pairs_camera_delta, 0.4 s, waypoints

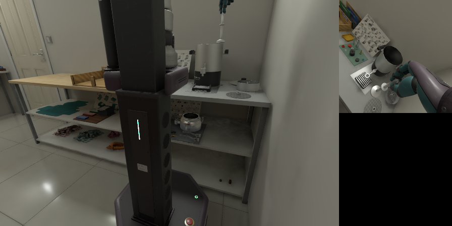R 292 -554 850, 2 93 38, 4 -38 92, 1, tips 15 38 124, 24 56 125, 6 54 125, -10 42 56, -22 42 51. Base. Camera 1044, -2 -93 -37

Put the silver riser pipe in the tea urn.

position x=-1 y=-105 z=+35 rotation rx=+0.1 ry=+5.2 rz=+2.0 grip=-1 thumb thumb_x=+1 thumb_y=+14 thumb_z=-5 index index_x=-2 index_y=-9 index_z=-3 middle middle_x=-1 middle_y=-6 middle_z=-3 ring ring_x=-1 ring_y=+0 ring_z=+0 little little_x=+1 little_y=-1 little_z=+0 | base forward=+0 left=+0 turn_left=+0.0
